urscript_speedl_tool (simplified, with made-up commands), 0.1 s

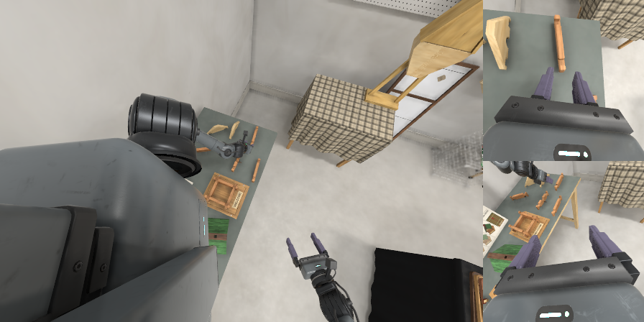R 237 709 -58, -17 58 80, 98 5 17, 94. L 48 936 483, 34 76 56, 86 0 -52, 38. Base. Camera 1043, 0 93 37, 100 0 0

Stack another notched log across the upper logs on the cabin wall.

right: speedl(in_tool([0.000, 0.000, 0.000, 0.00, 0.00, 0.00]), a=5)
right: rq_move(0)
left: speedl(in_tool([0.135, -0.006, 0.171, 0.50, -0.01, -0.62]), a=5)
left: rq_move(152)
set_base([0.000, 0.000, 0.00])
